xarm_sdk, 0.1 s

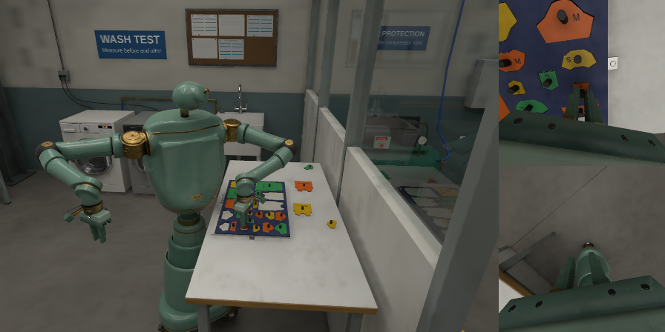R 300 -446 124, 0 0 -100, -83 -56 0, 26. L 355 148 31, 0 -1 -100, 59 -81 1, 11. Base. Camera 1409 -444 827, -80 47 -39, 50 86 1
right.set_servo_cartesian([299.6, -445.8, 123.7, 180.0, 0.1, -55.6])
right.set_gripper_position(200)
left.set_servo_cartesian([355.5, 147.8, 31.1, 179.6, 0.4, 36.3])
left.set_gripper_position(83)
base.move(0.0, 0.0, 0.0)

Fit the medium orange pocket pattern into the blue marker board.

right.set_servo_cartesian([299.5, -445.7, 123.8, 180.0, 0.1, -55.6])
left.set_servo_cartesian([355.8, 147.7, 24.8, 179.6, 0.4, 36.3])
left.set_gripper_position(0)
base.move(-0.1, 0.0, 0.0)
